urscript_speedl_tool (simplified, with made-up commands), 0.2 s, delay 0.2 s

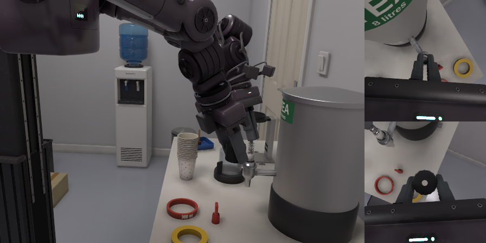R 116 227 601, 39 90 18, 42 0 -91, 40. L 187 237 754, 30 92 -26, -66 0 -75, 6. Base. Camera 475, 1 26 96, 100 -3 0

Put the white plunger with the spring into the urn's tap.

right: speedl(in_tool([0.000, 0.000, 0.000, 0.00, 0.00, 0.00]), a=5)
right: rq_move(185)
left: speedl(in_tool([-0.027, 0.000, 0.062, 0.00, 0.00, 0.00]), a=5)
left: rq_move(255)
set_base([0.000, 0.000, 0.00])
